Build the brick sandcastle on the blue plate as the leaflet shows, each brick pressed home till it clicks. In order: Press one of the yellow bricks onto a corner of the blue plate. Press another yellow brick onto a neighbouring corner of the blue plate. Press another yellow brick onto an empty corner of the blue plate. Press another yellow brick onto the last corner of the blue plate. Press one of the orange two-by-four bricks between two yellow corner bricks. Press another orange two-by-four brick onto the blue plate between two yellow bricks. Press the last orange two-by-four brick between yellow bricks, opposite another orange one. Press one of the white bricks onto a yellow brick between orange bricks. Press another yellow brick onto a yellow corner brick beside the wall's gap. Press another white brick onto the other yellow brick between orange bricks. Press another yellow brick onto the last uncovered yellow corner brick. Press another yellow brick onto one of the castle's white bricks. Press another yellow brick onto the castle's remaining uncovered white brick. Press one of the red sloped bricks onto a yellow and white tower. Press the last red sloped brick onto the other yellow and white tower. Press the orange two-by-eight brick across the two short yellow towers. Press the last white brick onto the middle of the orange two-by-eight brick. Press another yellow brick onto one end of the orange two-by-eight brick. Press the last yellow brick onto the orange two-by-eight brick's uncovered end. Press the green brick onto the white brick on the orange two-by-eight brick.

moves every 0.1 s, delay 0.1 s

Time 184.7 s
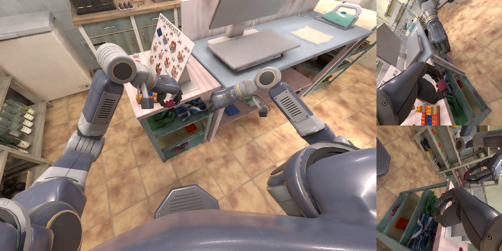C558 R529613345485590541406500466014t515532624i524561626m506561625r490540566l478539559e608591282 L481592334491598519411500455027t516474624i524432626m506432625r490458556l478459551e413595290

L501501472509502504500e475479495
L498505475507501503500e476484492
L497507478506500502500e480485492
L495508481505500502500e482487491
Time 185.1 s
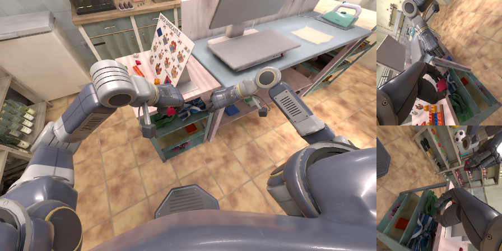C558 R529613345485590541406500466014t515532624i524561626m506561625r490540566l478539559e608591283 L482591322484593532410500457027t516474624i524432626m506432625r490458556l478459551e402584289

L495507484504500502500e485489492
L495506487503500501500e487492492
L496505490502500501500e492494495
L497504493e494496496
